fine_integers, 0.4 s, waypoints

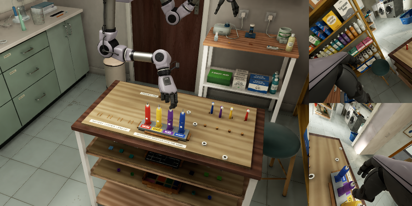R 387 -380 201, 0 0 -100, 62 -79 0, 40, tips 15 19 124, 23 75 125, 5 74 126, -11 40 66, -27 37 59. L 520 278 461, 0 0 -100, -100 0 0, 96, tips 15 12 123, 26 -105 124, 5 -106 125, -16 -106 122, -40 -102 103. Base. Camera 679 -1402 953, -28 77 -58, 94 35 0
38680,-37985,20136,29678,10248,-70,4022,1516,1921,12429,2297,7464,12546,500,7422,12567,-1131,4014,6582,-2700,3739,5935,52027,27830,46094,22216,-22210,7,9600,1502,1197,12309,2592,-10543,12444,500,-10619,12530,-1611,-10633,12168,-3972,-10202,10318,0,0,0

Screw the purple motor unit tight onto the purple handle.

38975,-37895,19828,29079,11866,-15,4047,1529,1937,12429,2317,7515,12543,500,7362,12551,-1150,3990,6517,-2746,3813,5862,52010,27844,46088,22218,-22211,1,9600,1500,1197,12309,2592,-10542,12444,500,-10619,12530,-1612,-10633,12168,-3972,-10202,10318,8,-4,0
